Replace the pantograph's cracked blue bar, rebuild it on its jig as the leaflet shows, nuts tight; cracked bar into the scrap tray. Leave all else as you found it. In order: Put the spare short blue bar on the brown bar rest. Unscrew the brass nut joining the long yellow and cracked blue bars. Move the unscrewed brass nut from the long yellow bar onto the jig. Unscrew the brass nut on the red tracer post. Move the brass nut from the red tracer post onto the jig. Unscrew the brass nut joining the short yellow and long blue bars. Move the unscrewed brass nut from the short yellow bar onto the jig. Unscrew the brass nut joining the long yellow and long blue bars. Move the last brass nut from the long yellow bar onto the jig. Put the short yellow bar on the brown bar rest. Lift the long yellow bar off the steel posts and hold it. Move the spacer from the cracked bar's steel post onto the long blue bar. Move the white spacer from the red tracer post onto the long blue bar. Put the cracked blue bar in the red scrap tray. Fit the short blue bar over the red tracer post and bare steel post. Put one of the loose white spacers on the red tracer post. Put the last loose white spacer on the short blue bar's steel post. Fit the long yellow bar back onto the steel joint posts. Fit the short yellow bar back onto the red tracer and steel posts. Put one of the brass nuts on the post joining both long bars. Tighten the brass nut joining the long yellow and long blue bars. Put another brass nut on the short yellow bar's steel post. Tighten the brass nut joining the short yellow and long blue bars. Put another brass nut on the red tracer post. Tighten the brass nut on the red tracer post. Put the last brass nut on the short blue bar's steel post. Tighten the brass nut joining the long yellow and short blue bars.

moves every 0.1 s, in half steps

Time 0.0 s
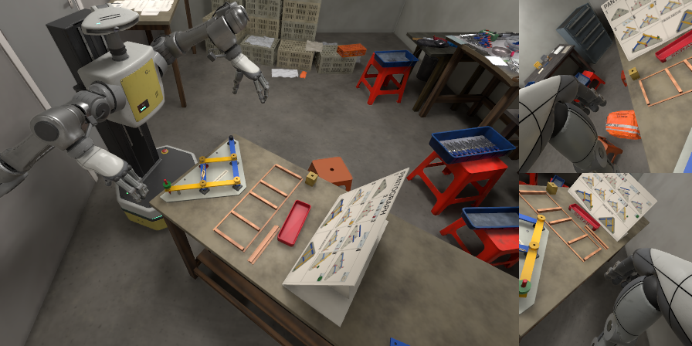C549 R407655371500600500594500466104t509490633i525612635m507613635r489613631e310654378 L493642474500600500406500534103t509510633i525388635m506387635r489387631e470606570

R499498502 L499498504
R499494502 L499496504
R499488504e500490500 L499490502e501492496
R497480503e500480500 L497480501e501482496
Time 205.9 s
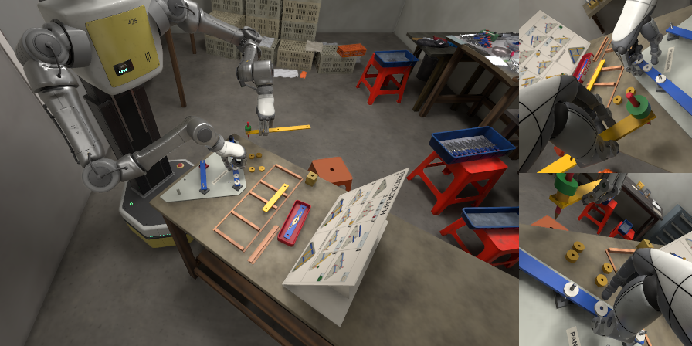C549 R482694428500600500599500516016t515528634i516574635m507546580r489544572e379663389 L508678467500600500484500599016t515468634i525436635m507435635r489453561e489633578

Lt495484495
Lt495484495
Lt495484495
Rt501504500i500497500 Lt495484495
R498498499t501505500i500495500 Lt495484495
Rt501505500 Lt495484495
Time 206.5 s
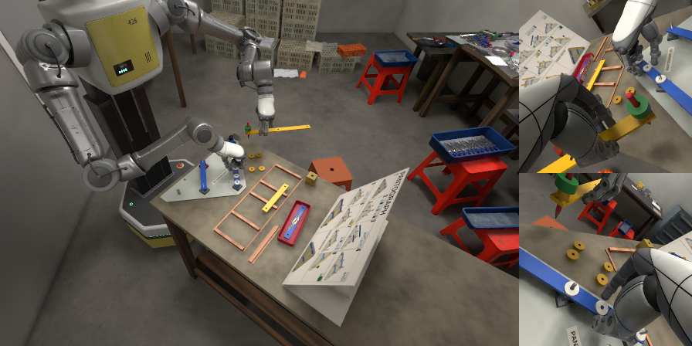C549 R482694428500600500599500516012t515531634i517572635m507546580r489544572e378663389 L508678467500600500484500599016t515468634i525436635m507435635r489453561e489633578

Rt501504500i500495500 Lt495484495
Rt500504500i500495500 Lt495484495
Rt500504500i500495500 Lt495484495m500507496
Rt500501499i500498499 Lt495484495
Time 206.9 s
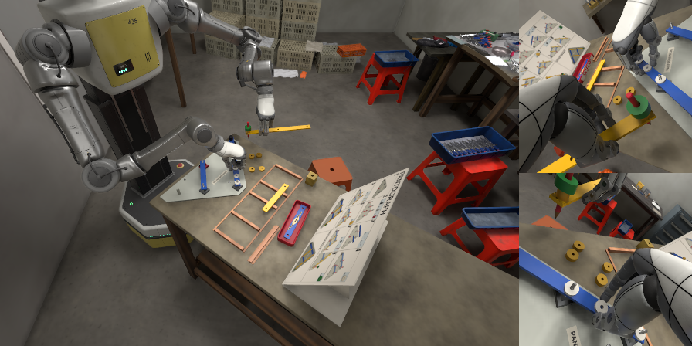C549 R482694428500600500599500516007t516534635i516568636m507546580r489544572e379663389 L508678467500600500484500599016t515468634i525436635m507435635r489453561e489633578

Rt501506498i501494498m500501498r500500498 Lt495484495i499507498
Rm500500496r500500497 Lt495484495m499507497
Rr500500497 Lt495484495
Rt500506499m500500497r500500497 Lt495484495
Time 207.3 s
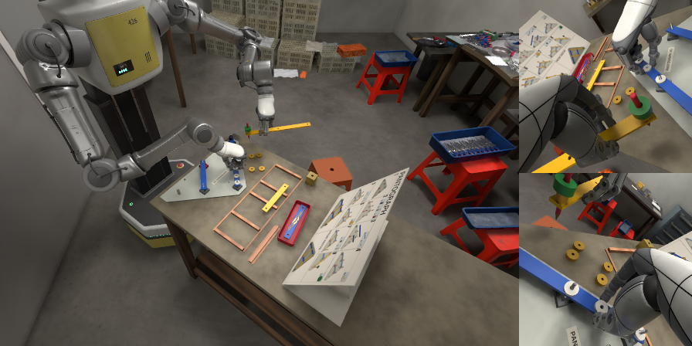C549 R482694428500600500599500516006t516534634i517567635m507547577r489544569e379663389 L508678467500600500484500599016t516468634i526436635m507435634r489453561e489633578

Rt500506499m500500497r500500497 Lt495484495
Rt500506499m500500497r500500497 Lt495484495
R498490499 Lt495484495
R498474499m500501497r500501498 Lt495484495
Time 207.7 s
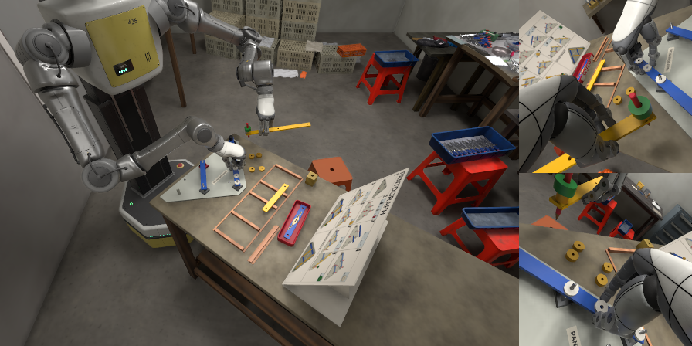C549 R482693428500600500599500516006t516534634i517567635m507547574r489544566e379663389 L508678467500600500484500599016t516468634i526436635m506435634r489453561e489633578

R480462502 Lt495484495
R451456507 Lt495484495
R423466510 Lt495484495m500507498
R401480513e436510483 Lt495484495
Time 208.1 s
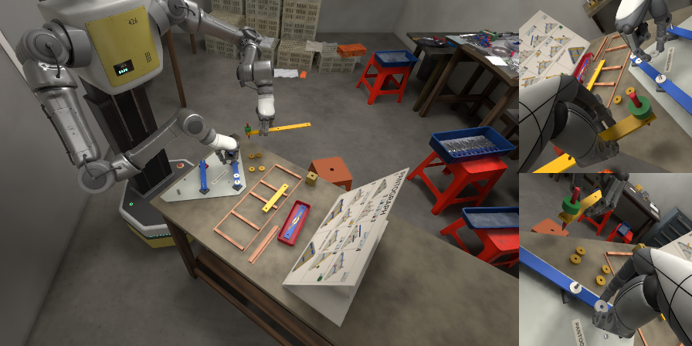C549 R473685429501600500599499516007t516535634i517567635m507548571r489545564e374663386 L508678467500600500484500599016t516468634i526435635m506435635r489453561e489633578

R392494514 Lt495484495
R394498513 Lt495484495
R411498512 Lt495484495
R435498510 Lt495484495i499508497
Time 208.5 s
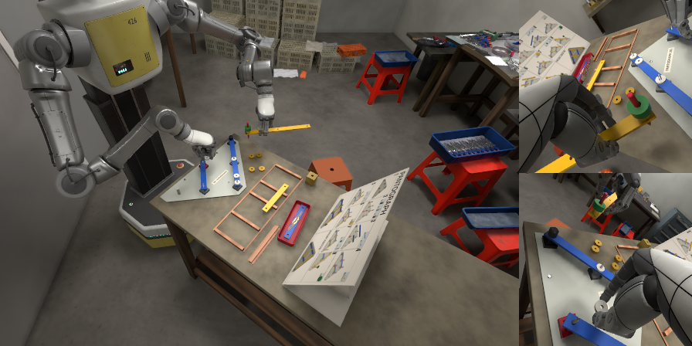C549 R452684432501600500599499516007t516535634i517567635m507548571r489545564e358667384 L508678467500600500484500599016t516468634i526435635m507435635r489453561e489633578

R462500506 Lt495484495
Lt495484495
R496498501 Lt495484495
Lt495484495
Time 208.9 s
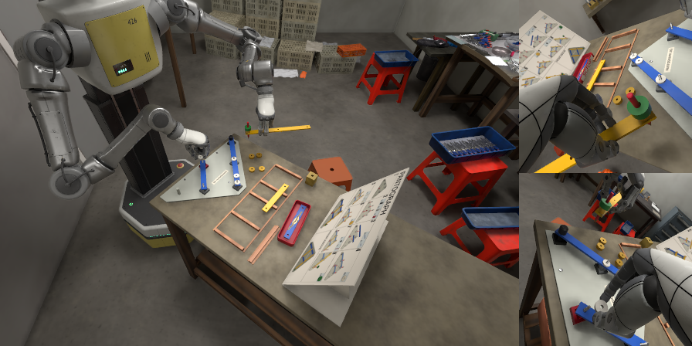C549 R448684433500600500599500516007t516535634i517567635m507548571r489545564e354667384 L508678467500600500484500599016t516468634i526436635m507435635r489453561e489633578

Lt495484495
Lt495484495
R498504506 Lt495484495
R500514513 Lt495484495
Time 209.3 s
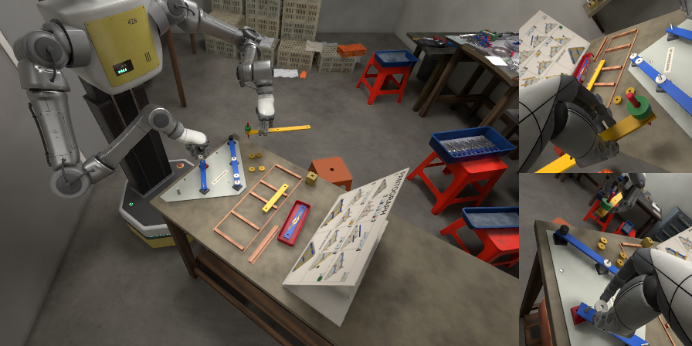C549 R448685434500600500599500516007t516535634i517567635m507548571r489545564e354667385 L508678467500600500484500599016t516468634i526436635m507435635r489453561e489633578

R499520515 Lt495484495
R499520510 Lt495484495
R499514504 Lt495484495
R497506501 Lt495484495
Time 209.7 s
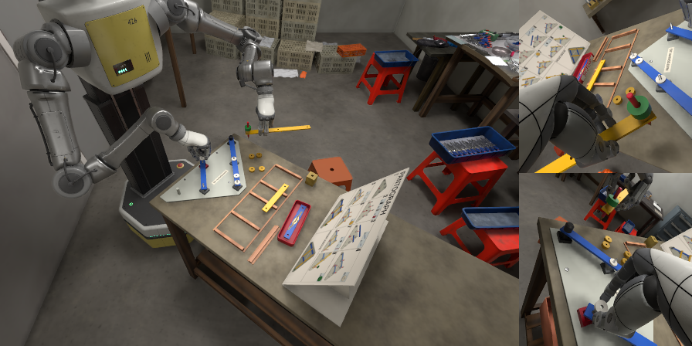C549 R448689436500600500599500516007t516535634i517567635m507548571r489545564e354669387 L508678467500600500484500599016t516468634i526436635m507435635r489453561e489633578

Lt495484495
Lt495484495
Lt495484495
R498502499 Lt495484495
R498508499 Lt495484495
R498512499 Lt495484495
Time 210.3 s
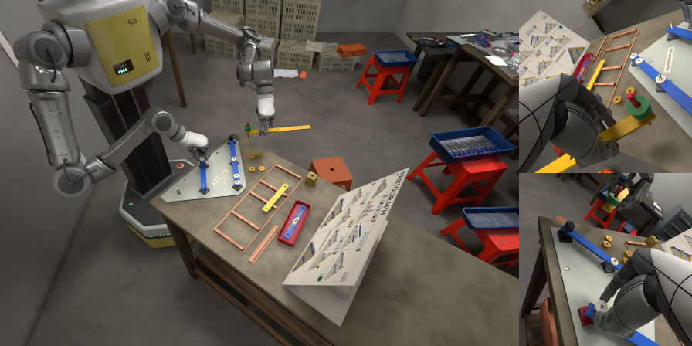C549 R448690436500600500599500516007t516535634i517567635m507548571r489545564e353669387 L508678467500600500484500599016t516468634i526436635m507435635r489453561e489633578

R498514499 Lt495484495
R498516499 Lt495484495
R498516499 Lt495484495
R498510499 Lt495484495
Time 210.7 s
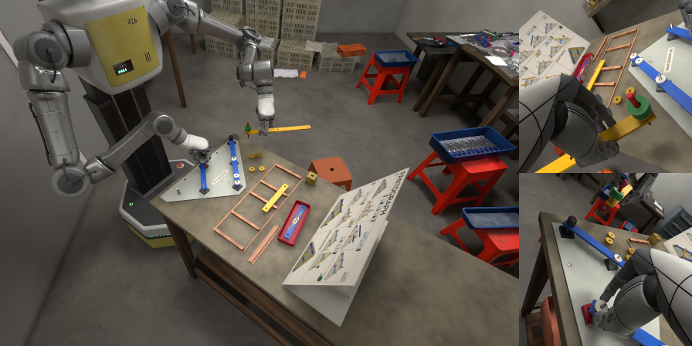C549 R448693436500600500599500516007t516535634i517567635m507548571r489545564e351670388 L508678467500600500484500599016t516468634i526436635m507435635r489453561e489633578

Lt496484495
Lt496484495
Lt496484495
Lt496484495
Rt500503499i500497499 Lt496484495
Rt500500501i500499500 Lt496484495
Rt500499500i500501500 Lt496484495m500507496
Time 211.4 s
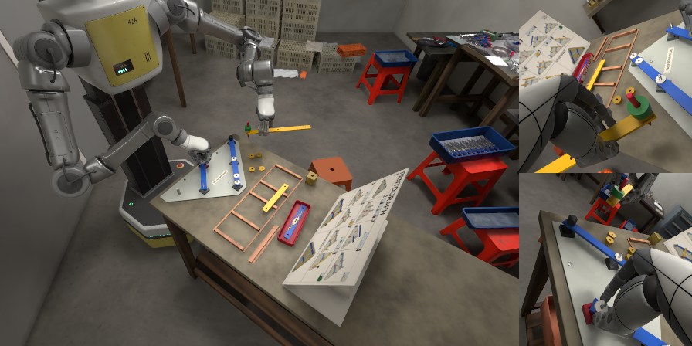C549 R448694436500600500599500516008t516534635i517567635m507548571r489545564e351670388 L508678467500600500484500599016t516468634i526436635m507435635r489453561e489633578

Lt496484495
Rt500499500i500501500 Lt496484495
R497500501t500499500i500502500 Lt496484495m499507497
Rt499494500i500506500m500500501 Lt496484495
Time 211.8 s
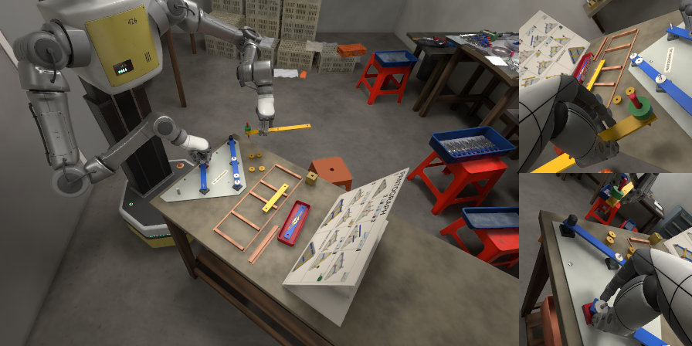C549 R448694436500600500599500516010t516532635i517569635m507548571r489545564e351670388 L508678467500600500484500599016t515468634i526436635m507435634r489453561e489633578

Rm500499504r500499503 Lt496484495
Ri499504500m500498504r500499505 Lt496484495
Rm500499504r500499505 Lt496484495
Rm500499504r500500504 Lt496484495
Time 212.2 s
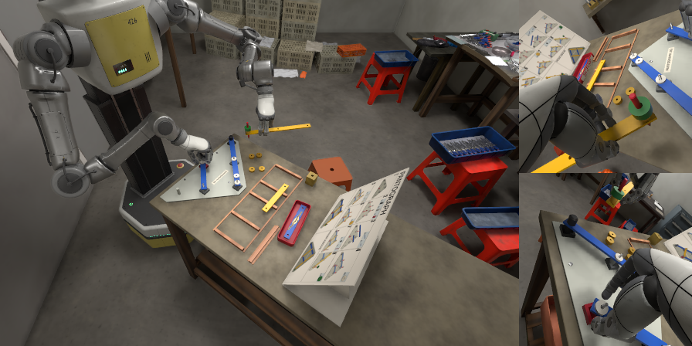C549 R448694436500600500599500516017t515527635i516574635m507546576r489543569e351670388 L508678467500600500484500599016t515468634i526436635m507435634r489453561e489633578

Rm500500502 Lt496484495
R498492499m500500502 Lt496484495
R498480499m500501502 Lt496484495
R508466494 Lt496484495
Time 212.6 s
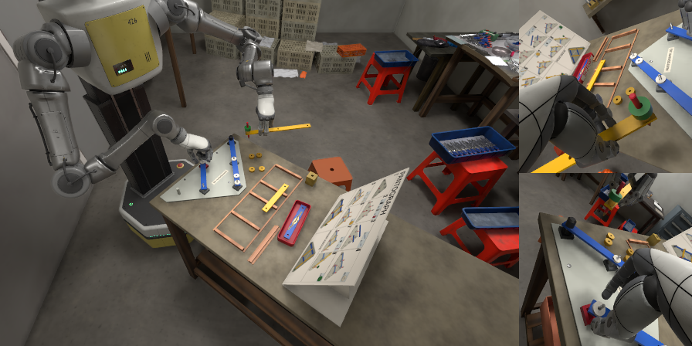C549 R448691436500600500599500516017t515527635i516574635m507546579r489544571e352670388 L508678467500600500484500599016t515468634i526436635m507435634r489453561e489633578

R524454485m500501502 Lt496484495m500507498
R547458474t500501500 Lt496484495
R568476462 Lt496484495
R579490455 Lt496484495m499507497
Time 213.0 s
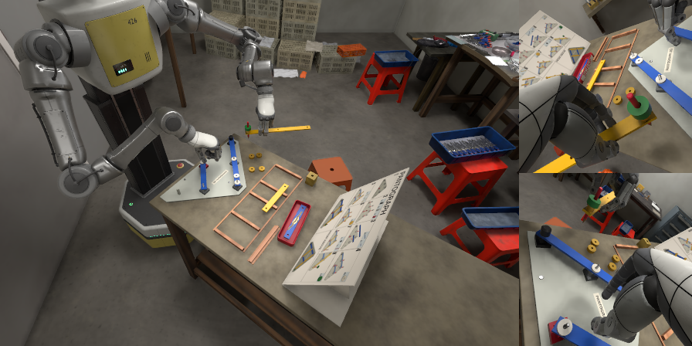C549 R460685429500600500599500516017t515528635i516574635m507547580r489544571e362665384 L508678467500600500484500599016t515468634i526436635m507435635r489453561e489633578

R582494452 Lt496484495
R579496453 Lt496484495
R574496457 Lt496484495
R560496465 Lt496484495
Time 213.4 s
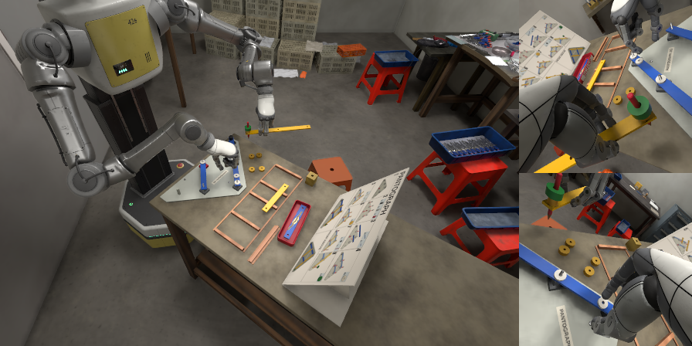C549 R477684419499600500599501517016t515528635i516574635m507547580r489544571e374660381 L508678467500600500484500599016t515468634i526436635m507435635r489453561e489633578

R541496474 Lt496484495
R522498486 Lt496484495
R506498496 Lt496484495
Lt496484495
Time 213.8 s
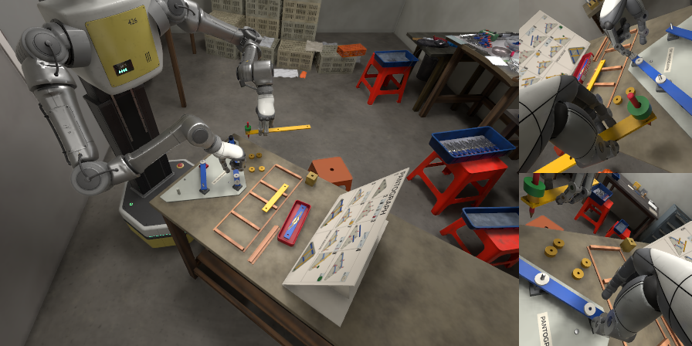C549 R481684417500600500599500516016t515528635i516574635m507547580r489544571e378657381 L508678467500600500484500599016t515468634i526436635m507435635r489453561e489633578

R496498499 Lt496484495
Lt496484495
R500504500 Lt496484495
R503516503 Lt496484495
R506528506 Lt496484495
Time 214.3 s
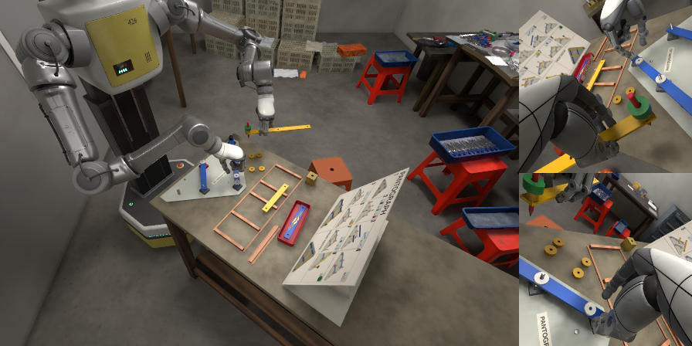C549 R482686417500600500599500516016t515528635i516574635m507547580r489544571e378658381 L508678467500600500484500599016t515468634i526436635m507435635r489453561e489633578

R508536507 Lt496484495
R507534504 Lt496484495
R502528501 Lt496484495
R497516501 Lt496484495
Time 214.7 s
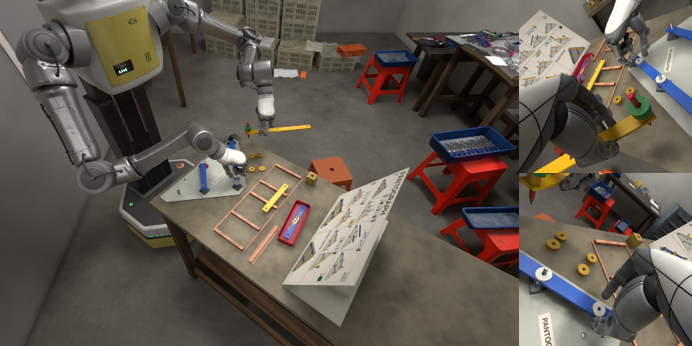C549 R484693418500600500599500516016t515528635i516574635m507547580r489544571e378660384 L508678467500600500484500599016t515468634i526436635m507435635r489453561e489633578

Lt496484495
Lt496484495
Lt496484495
Lt496484495
Rt501504500i500496500 Lt496484495
Rt501506500i500495500 Lt496484495
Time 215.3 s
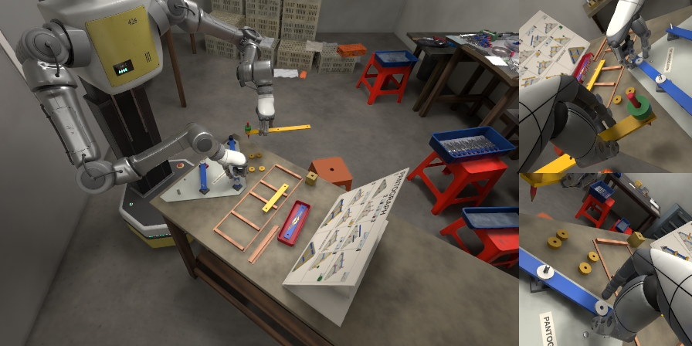C549 R484694418500600500599500516015t515529635i516574636m507547580r489544571e378661384 L508678467500600500484500599016t515468634i526436635m507435635r489453561e489633578

Ri500494500 Lt496484495
R498500499t501505500i500494500 Lt496484495
Rt500503500i500494500 Lt496484495
Rt500500499i500496500 Lt496484495
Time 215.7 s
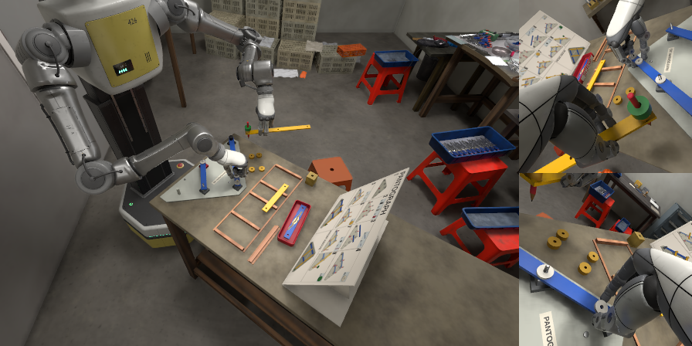C549 R484694418500600500599500516008t516533635i516567636m507547580r489544571e378661384 L508678467500600500484500599016t515468634i526436635m507435635r489453561e489633578

Rt501506498i501496498m500500499 Lt496484495
Rt501508498i501495498m500500496r500500497 Lt496484495
Ri501495498 Lt496484495
Rm500500497r500500497 Lt496484495
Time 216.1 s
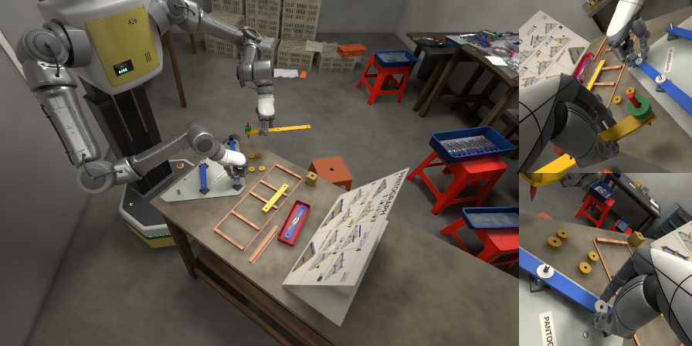C549 R484694418500600500599500516007t516534634i517566635m507547577r489544569e378661384 L508678467500600500484500599016t515468634i526436635m507435635r489453561e489633578

Ri501494499m500500497r500500497 Lt496484495
Rm500500497r500500497 Lt496484495
Lt496484495
R498490499m500500497r500501498 Lt496484495
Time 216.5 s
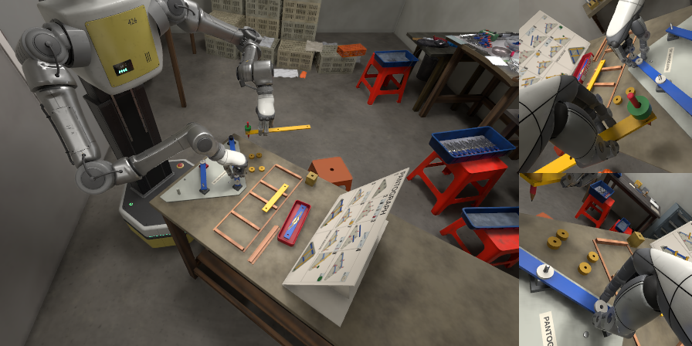C549 R484694418500600500599500516007t516534634i517566636m507547574r489544565e378661384 L508678467500600500484500599016t515468634i526436635m507435635r489453561e489633578

R498474499 Lt496484495
R482460492 Lt496484495
R456456479 Lt496484495
R430464464 Lt497484495
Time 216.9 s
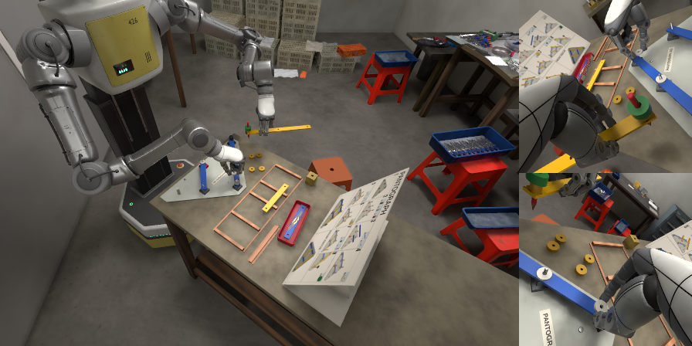C549 R481688417500600500599500516006t516535634i517567636m507548572r489545564e375659381 L508678467500600500484500599016t515468634i526436635m507435635r489453561e489633578

R410480453 Lt497484495
R403492448e408486454 Lt497484495
R407496452 Lt497484495
R421498459 Lt497484495
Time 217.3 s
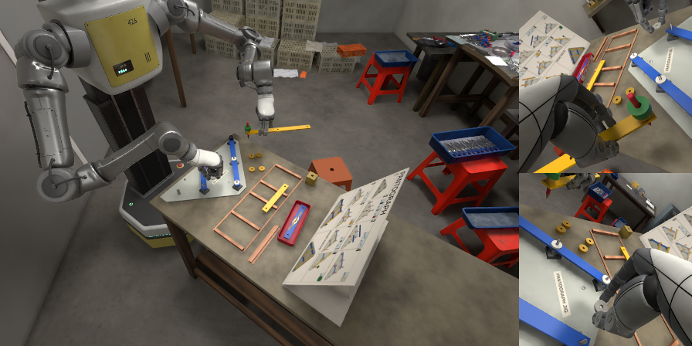C549 R461684406501600500599499516006t516535634i517567636m507548572r489545564e356657372 L508678467500600500484500599016t515468634i526436635m507435635r489453561e489633578

R443500470 Lt497484495
R466500482 Lt497484495
Lt497484495
R496498499 Lt497484495
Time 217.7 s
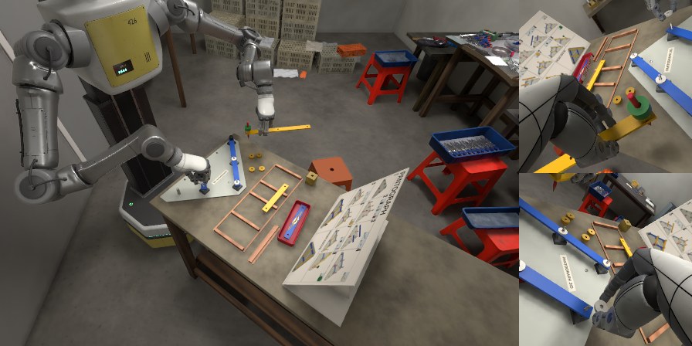C549 R453684402501600500599499516006t516535634i517567636m507548572r489545564e347655370 L508678467500600500484500599016t515468634i526436635m507435635r489453561e489633578

Lt497484495
R497498501 Lt497484495
Lt497484495
R498504506 Lt497484495
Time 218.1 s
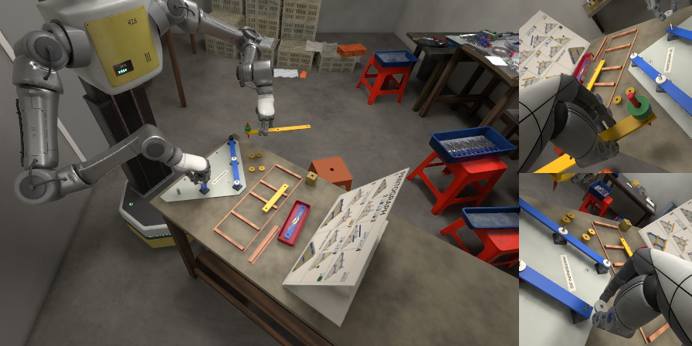C549 R453684402500600500599500516006t516535634i517567636m507548572r489545564e347655370 L508678466500600500484500599016t515468634i526436635m507435635r489453561e489633578

R502512513 Lt497484495
R504518514 Lt497484495
R501520509 Lt497484495
R499516504 Lt497484495
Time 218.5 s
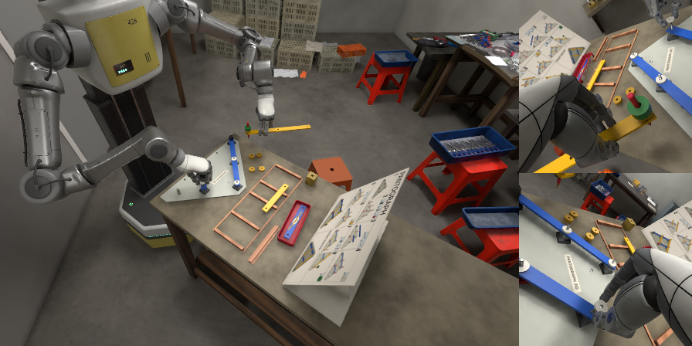C549 R453688404500600500599500516006t516535634i517567636m507548572r489545564e347657372 L508678467500600500484500599016t515468634i526436635m507435635r489453561e489633578

Lt497484495i498508497
Lt497484495
Lt497484495
Lt497484495
R497502501 Lt497484495
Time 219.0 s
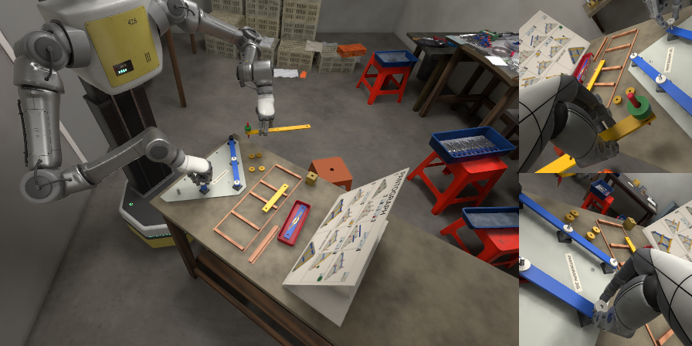C549 R453689404500600500599500516006t516535634i517567636m507548572r489545564e347657372 L508678467500600500484500599016t515468634i525436635m507435635r489453561e489633578

R499508502 Lt497484495
R499512502 Lt497484495
R498514499 Lt497484495
R498516499 Lt497484495
